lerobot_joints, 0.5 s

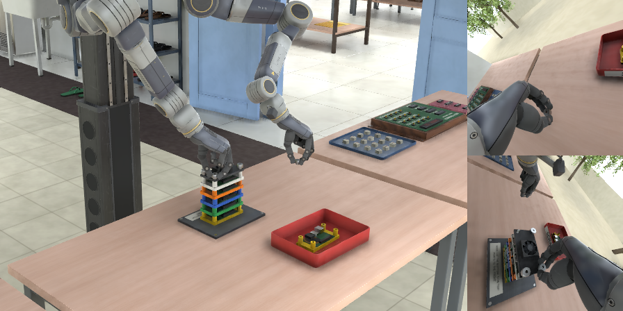R joints 19 99 -146 107 -3 -22 114, 407 -51 961, 0 0 -100, 64 76 0, 9, tips 15 34 124, 24 58 126, 6 57 125, -11 42 56, -22 41 51. L joints 50 74 -131 102 25 -74 126, 436 267 918, 0 0 -100, -73 -68 0, 8, tips 14 -33 124, 25 -55 125, 6 -58 125, -10 -43 56, -22 -42 51. Torso joints 733. Base. Camera 1613 -1261 1686, -64 68 -37, 72 69 1
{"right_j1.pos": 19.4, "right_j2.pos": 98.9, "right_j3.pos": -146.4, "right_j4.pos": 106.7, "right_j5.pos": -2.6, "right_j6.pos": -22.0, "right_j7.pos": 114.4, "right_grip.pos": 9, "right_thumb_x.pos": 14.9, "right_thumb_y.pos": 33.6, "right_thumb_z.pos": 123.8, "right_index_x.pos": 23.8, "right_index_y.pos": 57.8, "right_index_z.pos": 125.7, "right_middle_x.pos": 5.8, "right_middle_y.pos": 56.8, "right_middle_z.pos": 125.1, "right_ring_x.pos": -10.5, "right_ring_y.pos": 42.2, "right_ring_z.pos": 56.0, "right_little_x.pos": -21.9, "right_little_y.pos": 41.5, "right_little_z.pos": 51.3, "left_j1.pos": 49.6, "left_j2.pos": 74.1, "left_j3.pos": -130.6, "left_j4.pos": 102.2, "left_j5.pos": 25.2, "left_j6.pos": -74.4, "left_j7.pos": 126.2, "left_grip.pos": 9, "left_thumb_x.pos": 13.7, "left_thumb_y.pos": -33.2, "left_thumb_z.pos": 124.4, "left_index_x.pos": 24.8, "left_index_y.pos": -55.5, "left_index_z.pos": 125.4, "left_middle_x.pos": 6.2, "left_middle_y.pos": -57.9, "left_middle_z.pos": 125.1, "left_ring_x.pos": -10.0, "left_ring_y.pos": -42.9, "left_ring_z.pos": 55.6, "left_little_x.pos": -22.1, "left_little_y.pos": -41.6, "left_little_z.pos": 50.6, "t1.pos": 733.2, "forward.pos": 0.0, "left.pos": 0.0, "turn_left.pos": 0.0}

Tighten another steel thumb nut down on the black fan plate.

{"right_j1.pos": 14.4, "right_j2.pos": 86.6, "right_j3.pos": -133.4, "right_j4.pos": 109.5, "right_j5.pos": 27.9, "right_j6.pos": -66.1, "right_j7.pos": 123.9, "right_grip.pos": 0, "right_thumb_x.pos": 16.6, "right_thumb_y.pos": 46.1, "right_thumb_z.pos": 119.9, "right_index_x.pos": 23.0, "right_index_y.pos": 51.3, "right_index_z.pos": 123.7, "right_middle_x.pos": 5.7, "right_middle_y.pos": 52.4, "right_middle_z.pos": 123.1, "right_ring_x.pos": -10.7, "right_ring_y.pos": 42.4, "right_ring_z.pos": 55.6, "right_little_x.pos": -21.2, "right_little_y.pos": 40.6, "right_little_z.pos": 52.2, "left_j1.pos": 49.5, "left_j2.pos": 73.9, "left_j3.pos": -130.7, "left_j4.pos": 101.9, "left_j5.pos": 25.1, "left_j6.pos": -74.3, "left_j7.pos": 126.2, "left_grip.pos": 0, "left_thumb_x.pos": 14.8, "left_thumb_y.pos": -45.2, "left_thumb_z.pos": 120.4, "left_index_x.pos": 23.7, "left_index_y.pos": -52.5, "left_index_z.pos": 124.5, "left_middle_x.pos": 5.9, "left_middle_y.pos": -51.2, "left_middle_z.pos": 122.2, "left_ring_x.pos": -10.3, "left_ring_y.pos": -42.6, "left_ring_z.pos": 55.9, "left_little_x.pos": -21.8, "left_little_y.pos": -41.6, "left_little_z.pos": 50.6, "t1.pos": 734.7, "forward.pos": 0.1, "left.pos": 0.0, "turn_left.pos": 0.0}
